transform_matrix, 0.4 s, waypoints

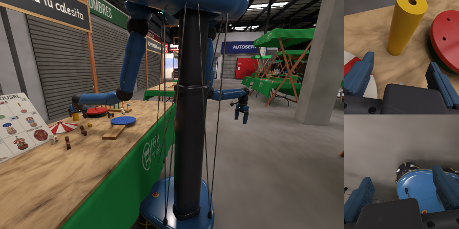R 41 -563 771, 0 0 -100, -98 18 0, 94. L 492 600 838, 79 17 -59, 28 -95 10, 84. Base. Camera -824 428 1168, 87 -40 -28, -41 -91 1
right matrix: -0.178 -0.984 -0.002 0.041 -0.984 0.178 -0.003 -0.563 0.003 0.001 -1.000 0.771; gripper: 0.094
left matrix: 0.551 0.282 0.785 0.492 0.243 -0.955 0.171 0.600 0.798 0.097 -0.595 0.838; gripper: 0.084
base: 0.000 0.000 0.000

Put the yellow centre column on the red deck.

right matrix: -0.178 -0.984 -0.002 0.042 -0.984 0.178 -0.003 -0.563 0.003 0.002 -1.000 0.771
left matrix: 0.589 0.275 0.760 0.500 0.172 -0.961 0.215 0.610 0.790 0.005 -0.613 0.832
base: 0.000 0.000 -0.001
